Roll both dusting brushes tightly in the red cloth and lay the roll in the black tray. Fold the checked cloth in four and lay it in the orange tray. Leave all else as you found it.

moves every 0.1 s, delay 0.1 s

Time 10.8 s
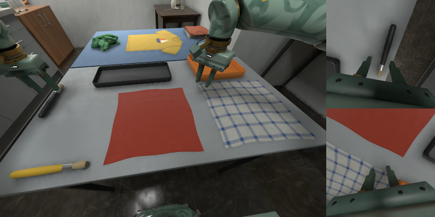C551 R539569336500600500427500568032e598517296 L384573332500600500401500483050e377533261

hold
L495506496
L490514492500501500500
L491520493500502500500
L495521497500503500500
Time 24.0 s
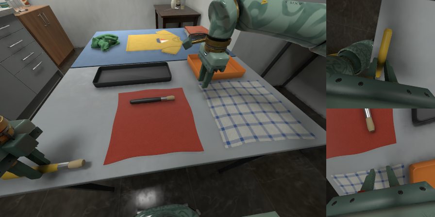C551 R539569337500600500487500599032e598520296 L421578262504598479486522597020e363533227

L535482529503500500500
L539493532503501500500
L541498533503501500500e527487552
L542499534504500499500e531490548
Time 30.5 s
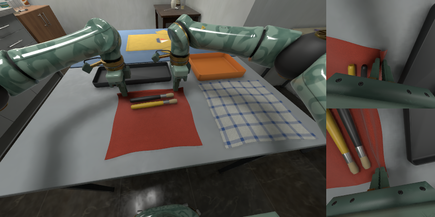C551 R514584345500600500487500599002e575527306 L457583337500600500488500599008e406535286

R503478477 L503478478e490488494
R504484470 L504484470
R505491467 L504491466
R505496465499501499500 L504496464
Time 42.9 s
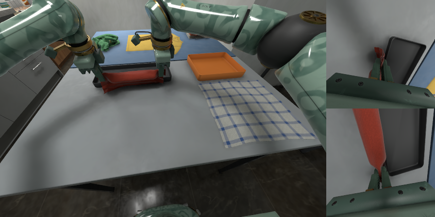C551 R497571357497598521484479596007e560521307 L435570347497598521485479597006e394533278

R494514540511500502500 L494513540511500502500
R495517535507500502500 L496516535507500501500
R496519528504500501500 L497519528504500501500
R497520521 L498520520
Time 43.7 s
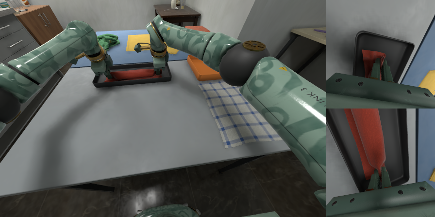C551 R493584379495594533485466593007e544532306 L431583369495594533485466593006e405543285

hold
hold
R500498500500500500517 L500498499500500500518
R500495499500500500533 L500495499501500500534
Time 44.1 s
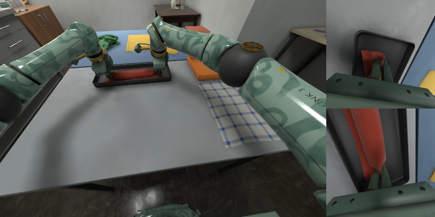C551 R493584379495594534485466593010e543533306 L431583369495594533486466593009e405544285

R500493498 L500491500
R500490499 L500488500
R501476498 L501475498
R501464495 L502462494
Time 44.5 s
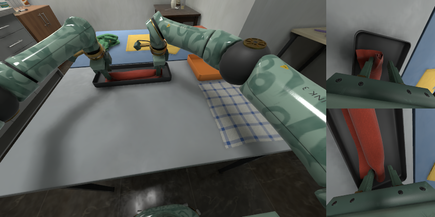C551 R493580379495594533485466593040e543531306 L431579369494594534485466593040e405542285

R502457492 L503454489499500500500
R503456488 L505454483498500499500
R509469475498500499500 L510471469496500499500
R515487460495501499500e542489502 L515492455494500499500
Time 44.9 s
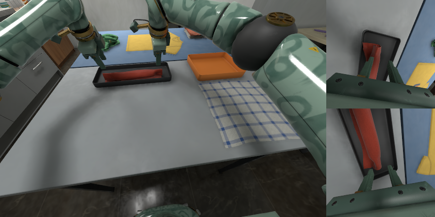C551 R494563375495594534485466593040e546521305 L433561363495594533485467593040e404533285

R519500453494501499500 L518505447493501499500
R520506452494501499500 L519509446493501499500
R519507450493500499500 L518509445493501499500
R520508449493500499497 L519509444492501499497
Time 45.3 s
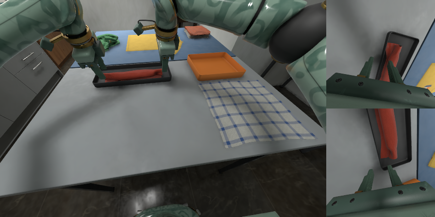C551 R502563355496596526486473595040e564517306 L440562342496597525486475596040e395531279

R519508451493501499500 L519509445492501499500
R520508451493501499500 L519509445492500499500
R520508450493501499500 L519509445492500499500
R519508450493501499500 L519509445492501499500
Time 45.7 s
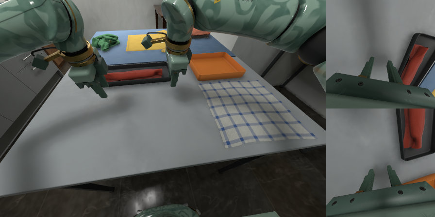C551 R510566335497598518486482597037e578518304 L448566319498599515486484598037e389528274

R519508451493501498500 L518508448492501499500
R518507452493500498500e521509495 L516507452492501498500
R518507453493500499500 L514507457492501498500
R516507457493501499500 L512506464493500499500
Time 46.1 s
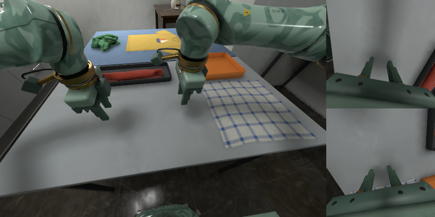C551 R517569314499600509487491599037e588520301 L455569298499600506488494599037e388525272

R514506463494501499500 L508503478495500500500
R511505469494501499500
R507503481
hold
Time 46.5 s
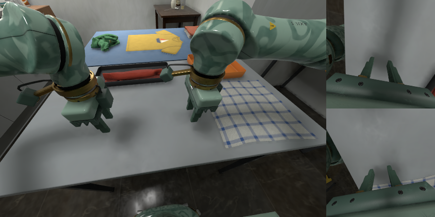C551 R523572300500600501488499599037e594523299 L458570291499600500488500599037e388523272

hold
R499499500499500500500
hold
R500500499
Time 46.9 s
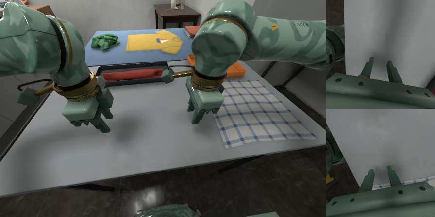C551 R523572299500600500488500599037e595523299 L458571291500600500488500599037e388523272

hold
B501495500
B503486500
B505475500
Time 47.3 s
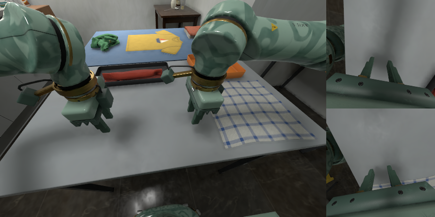C551 R523572299500600500488500599037e595523299 L458571291500600500488500599037e388523272

L502499500500500500500 B507466500
B509457500
B510450500
B511443500
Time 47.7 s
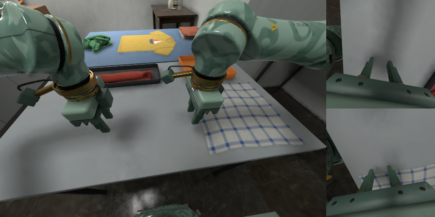C551 R523572299500600500488500599037e592523298 L458570291500600500488500599037e386523271

B513439499
B514434500
L501500500 B514433500
B513433500
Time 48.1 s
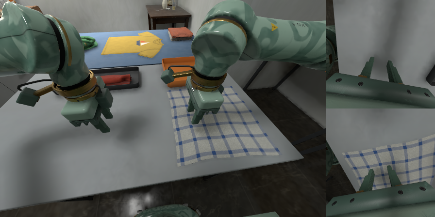C551 R523572299500600500488500599037e594523299 L458570291500600500488500599037e388523272

B513434499
B513438499
B512442500
B511448500
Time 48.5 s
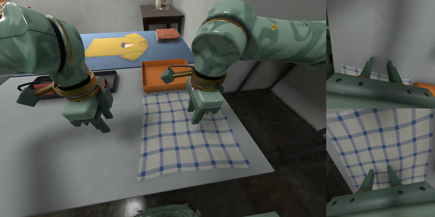C551 R523572299500600500488500599037e595523299 L458571291500600500488500599037e388523272

R500499499 B509456500
B507463500
B505473500
B504483500
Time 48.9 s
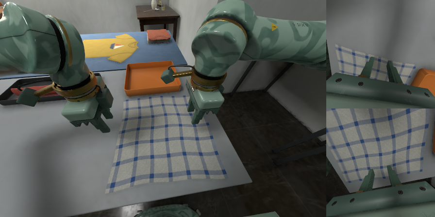C551 R523572299500600500488500599037e593523298 L458571291500600500488500599037e386523272

hold
hold
hold
hold
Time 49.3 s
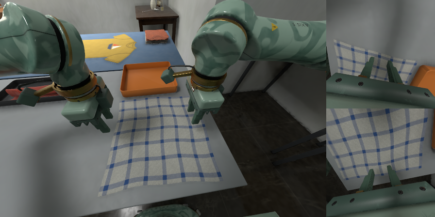C551 R523572299500600500488500599037e595523299 L458571291500600500488500599037e388523272

hold
hold
hold
R508509498 L507509498
R516519497500501500500 L514519497500501500500
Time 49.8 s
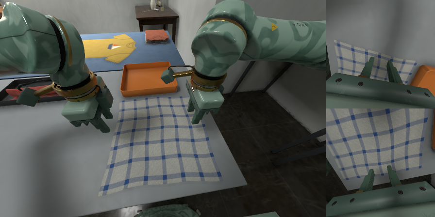C551 R523572299500600500488500599037e595523299 L458571291500600500488500599037e388523272

R518523497 L517524497500502500500
R515523497500501500500 L514524497
R509522498500502500500 L508522497500501499500
R504519499 L503519498
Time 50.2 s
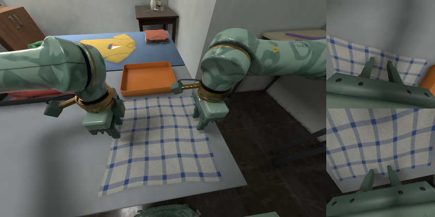C551 R530581298500600500489500599037e601529296 L464580290500600500489500599037e392529277

R501513499 L501513499500501500500
R500506500500500500490 L500506499500501500490
hold
R500502499500500500490 L500501500500500500490
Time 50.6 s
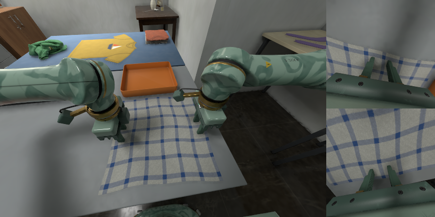C551 R531587298500600500491500600027e603532296 L465586290500600500491500600027e393534278

R500502499500500500490
R500503499499500500490 L500502500500500500493
R500502500499500500493 L500501500
R500502500500500500492 L499501500500500500495
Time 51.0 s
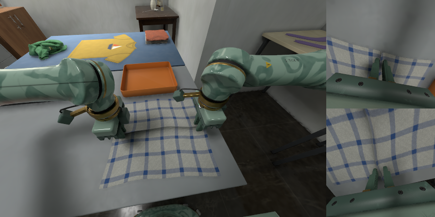C551 R531587298500600500491500600016e603532296 L465586290500600500491500600010e393534278

R500502500500500500495 L500501500500500500495
hold
R500501500 L500500500
R500499500 L499498500
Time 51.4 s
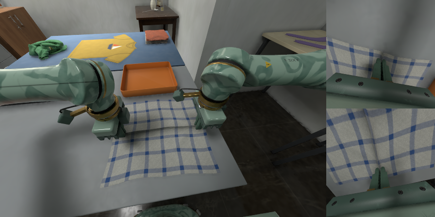C551 R531587298500600500491500600003e603532296 L465586290500600500491499600002e393534278

R500494499 L500493499
R500490499 L500489499
R500492499 L500492499
hold
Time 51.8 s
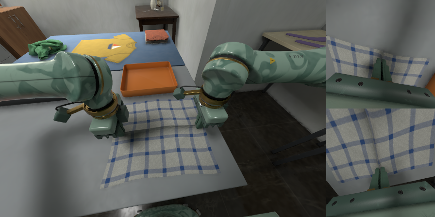C551 R531584298500600500491500600003e603531296 L465583290500600500491500600002e393532278

R500499500 L500499500
hold
R500497499 L500497500
R500486499501500500500 L500486499501500500500
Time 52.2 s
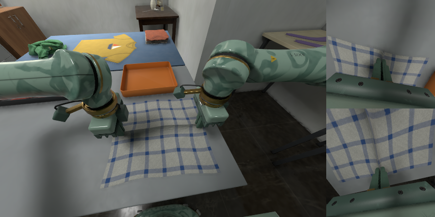C551 R531583298500600500491500600003e603530295 L465582290500600500491500600002e393531277

R500472498502500500500 L500472498502500500500
R500463494503500500500 L501463495503500500500
R501460490503500500500 L501460491503500501500e502471495
R501459488503500500500 L501459488503500501500
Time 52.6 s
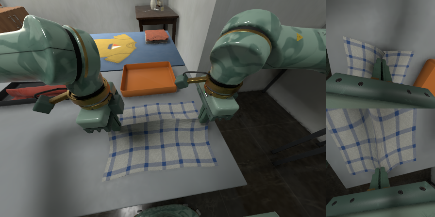C551 R531572297499600503491496600003e602525295 L465570289500600504491496600002e393523276

R501459486502500500500 L502459486
R501461485502500500500 L501461486502500500500
R502465486503500500500 L501465487503500500500
R501469488503500500500 L501469488503499500500
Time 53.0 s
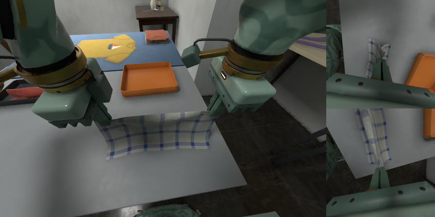C551 R531555291499600507491492599003e602515292 L465554283500600508491492599002e394510272

R501475492502500500500 L501475492
R499496506 L499496506
R498517520499500500500 L498517521
R497529529497500499500 L498529529498500500500
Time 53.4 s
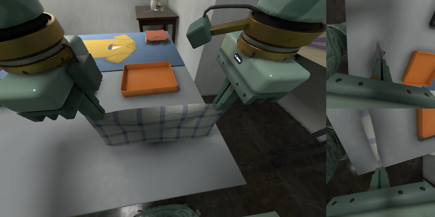C551 R531549291499599510491490599003e601509291 L465548283499600510490490599002e394503269

R497530531 L498531530498500500500
R497530530499500500500 L497531529498500500500
R497531530499500501500 L497531530e502533513
R497531531498500500500 L497531531499500500500
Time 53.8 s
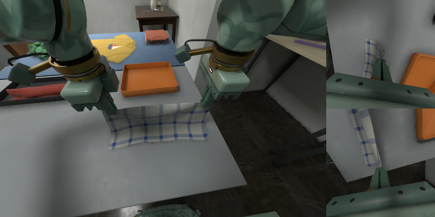C551 R530562304500600506491494599003e601516294 L464561296499600506490494599002e394514275

R497531531 L498531531499500500500
R496530530499500500500 L497530530499500500500
R497529529499500501500 L497529529499500500500
R497525527499500501500 L498525527499500500500
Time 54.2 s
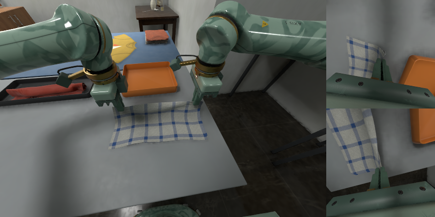C551 R529575317500600503491497600003e598524297 L463574309499600503490497599002e396527279

R497520525499500500500 L498521524499500499500
R498515521499500500500 L498516521499501499500
R498512516499500500500 L499512517499501500500
R499507510499500500500 L500507510
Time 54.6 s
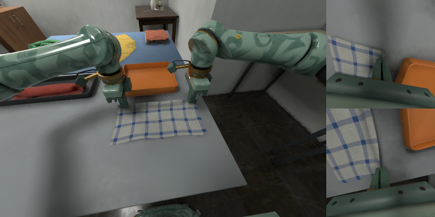C551 R528584327500600500491500600003e595528300 L462583319500600500491500600002e399535282

R499503503500500500511 L500503503500500500512
R500500501 L500500501
R500499503 L500499503
R499497508 L499497508
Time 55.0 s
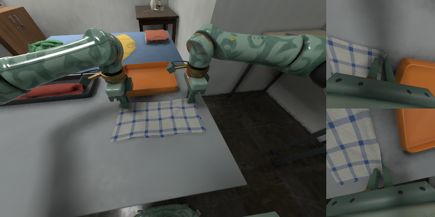C551 R528585329500600500491500600014e593529301 L462584321500600500491500600014e401537283

R498493512500499500510 L499493511500499500509
R498482513500495501500 L500482503501495500500
R498472513500491501509 L501472492501490500509
R496474513500486502500 L504474483500486499500
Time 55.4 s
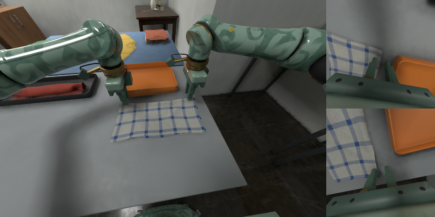C551 R527580334500600500486500599033e591527301 L462579323500600500486500599033e402534283

R493484513500483502509 L506484478500483498510
R490492510500482503500 L510492476500482498500e495490496
R487493505499482503510 L513494474500482498509
R485494500499482503500 L516495473500482498500
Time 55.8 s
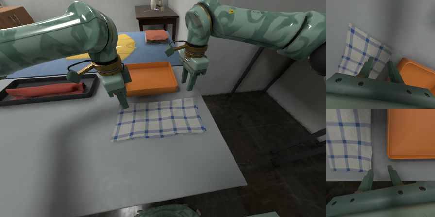C551 R523573339496600498459500591052e586522302 L466572313503600501459500591051e399525281

R484496497499483503509 L517495474501483498509
R482497494499482503500 L519496475501483498500
R481497491499482503509 L519497477501482498510
R481497490498482502500 L519498480501482498500
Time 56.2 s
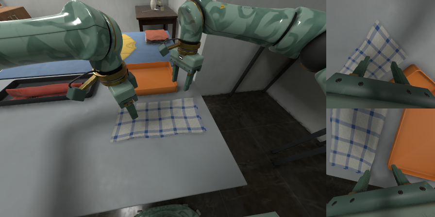C551 R516572338494600495439500579070e582521303 L473571304504600504439500579070e400521281

R482498489498482502500 L519498482501482498500
R483499490498483502500 L518499485500482499500
R483500491498483502500 L517499487500482499500
R484500491498482502500 L516500490501482499500
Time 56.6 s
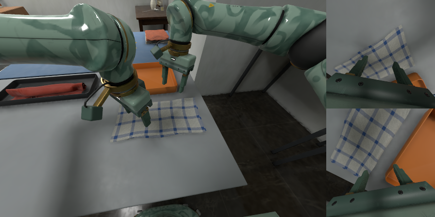C551 R508572334493599490420500560070e576520305 L481571297505600507420500560070e405515282

R484501490498482502500 L516500492502483499500
R485502490498482501500 L516502494501482499500
R486503490498482501500 L515503495501482499500
R486504489498482501500 L514504496501482499500
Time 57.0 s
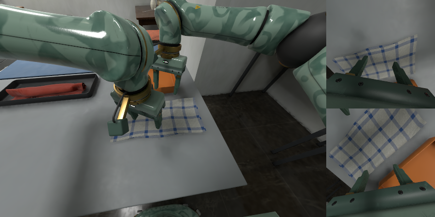C551 R502573330495599485407500536070e570520306 L487572294503599510407500536070e413509283

R487505488498482501500 L513504497501483499500e515495503
R488506487498482501500 L512506499502482499500
R489506487499482501500 L511507500502482500500
R490508487499482500500 L510507501501482500500
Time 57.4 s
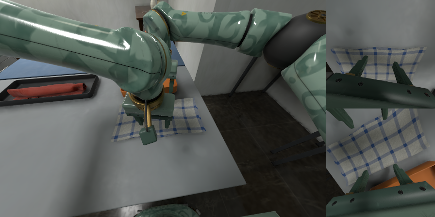C551 R496576326498598481400500510070e564521307 L493575294501599513400500510070e420506285

R492507489498484500500 L509506502501484500500
R494504492499490500500 L505504502501490500500
hold
hold
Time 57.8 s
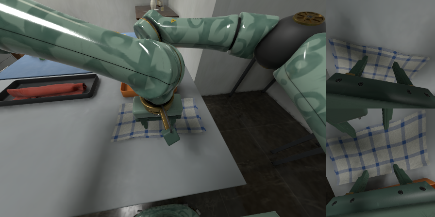C551 R493578322502598480400500491070e559521307 L496577295498599514400500491070e427504285

R500499500500500500500
L501500499500500500500
hold
R501501500 L500501499
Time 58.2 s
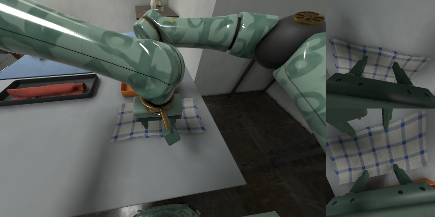C551 R493578322502598479400500491070e559521307 L496577295498599514400500491070e427504285

R502508503 L500508500500499500500
R503516506500499500500 L501516500
R503518505500498500500e501514503 L502519501500499500500
R501516502 L501516500
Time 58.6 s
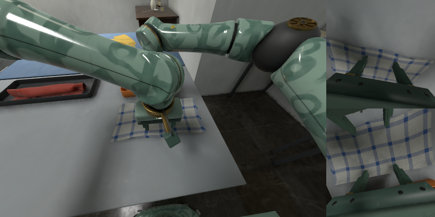C551 R494583324502598479401500490070e559523307 L496582295498599514401499490070e428506286

R500512500 L500511500500499500500
R500506499500500500490 L500506499500499500486
R500503499500500500490
R500502500500500500490 L500502500500500500490
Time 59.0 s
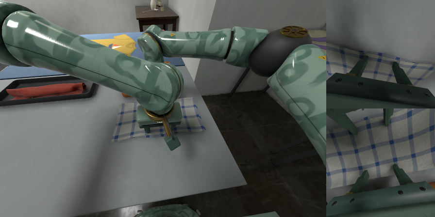C551 R494586324502598479401500489060e559526308 L496585295498599514401500488056e429508288

R500503500500500500490 L500502500500500500490
R500503500500500500490 L500502500500500500490
R500503499500500500490 L500502500500500499490
R500502499500500500490 L500502500500500499490
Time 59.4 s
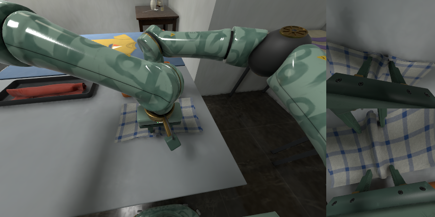C551 R494586324503598480401500489040e559526308 L496585295498599514401500488048e429508288

R500503500500500500490 L500502500500500500490
R501503500500500500490 L500502500500500500490
R501503500500500500490 L500502500500500500490
R500502500499500500490 L500501500500500500490
